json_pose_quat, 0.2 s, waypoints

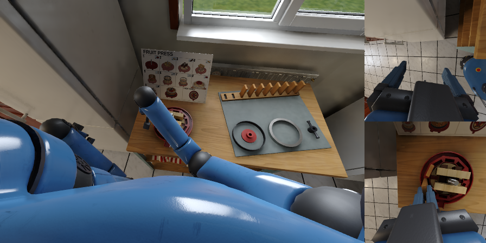R 451 193 178, 29 8 -95, 22 -98 -1, 11. L 287 512 168, 23 33 -92, -21 -90 -38, 94. Base. Camera 95 8 785, 47 6 -88, 12 -99 0
{"right": {"position": [0.451, 0.193, 0.178], "rotation": [0.023, -0.983, -0.108, -0.149], "gripper": 0.011}, "left": {"position": [0.287, 0.512, 0.168], "rotation": [0.183, -0.970, 0.128, -0.094], "gripper": 0.094}, "base": [0.000, 0.000, 0.000]}

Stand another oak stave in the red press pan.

{"right": {"position": [0.451, 0.188, 0.156], "rotation": [0.016, -0.984, -0.113, -0.138], "gripper": 0.000}}
